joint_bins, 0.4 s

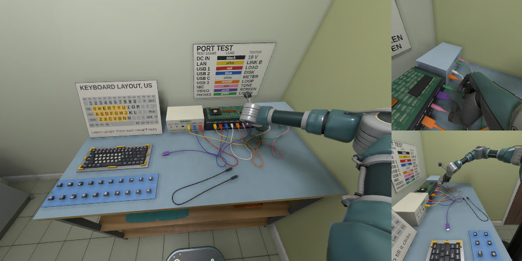R joints 99 52 -120 93 -132 78 -28, 637 -356 87, 47 1 -88, 3 -100 0, 16, tips 17 25 107, 17 68 108, 7 43 74, -10 41 66, -21 40 59. Torso joints 670. Base. Head -4 45. Camera 135 -11 574, 70 -5 -71, -7 -100 0

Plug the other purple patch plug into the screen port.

129 129 128 169 108 114 111 44 128 128 128 128 128 128 128 128 128 128 128 128 128 128 128 128 128 128 128 128 128
